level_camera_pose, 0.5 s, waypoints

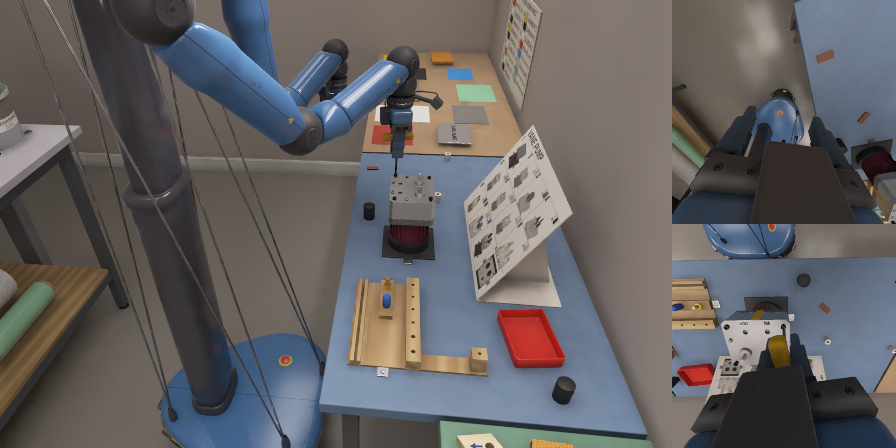R 140 577 1111, -1 100 0, -5 0 100, 19. L -13 647 1442, 0 100 0, 82 0 -58, 77. Base. Camera 1650, -2 59 81, 100 3 0
R535644528499600500495500600019 L497662611500600500582500442077 B500500500

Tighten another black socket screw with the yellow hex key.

R535646527499600500495500600000 L497662611500600499581499442077 B500501500
